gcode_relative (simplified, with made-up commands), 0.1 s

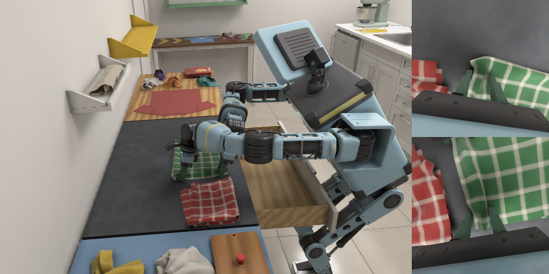R 520 25 815, 27 -3 -96, 0 -100 3, 36. L 681 32 816, 25 -1 -97, 1 -100 1, 37. Base. Camera 629 1204 1600, -4 -88 -46, -100 7 -4

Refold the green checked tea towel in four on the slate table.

T1 G91 G1 X0.0 Y0.0 Z0.0 A0.0 B0.0 C0.0 S36.3
T2 G91 G1 X0.0 Y0.1 Z-0.5
